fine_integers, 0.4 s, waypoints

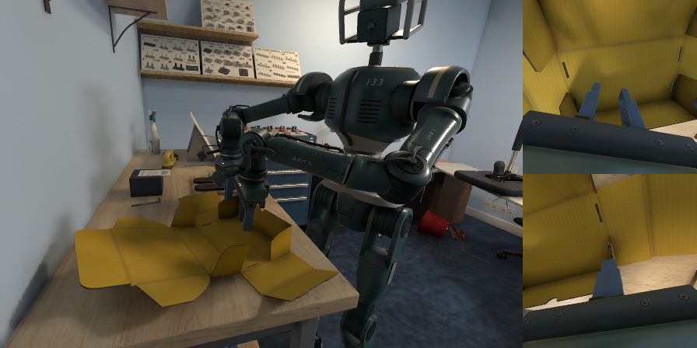R 444 -177 963, 3 0 -100, -6 -100 -1, 0. L 497 -11 961, -1 -15 -99, -34 -93 14, 31. Base. Camera 839 460 1267, -61 -74 -29, -78 62 5
44373,-17723,96285,-31339,986,-502,0,49742,-1078,96068,29460,-5172,283,3056,0,0,0

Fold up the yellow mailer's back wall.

43722,-17880,94777,-31367,834,-198,0,55215,3678,100218,26558,-15859,280,8756,-64,8,-2
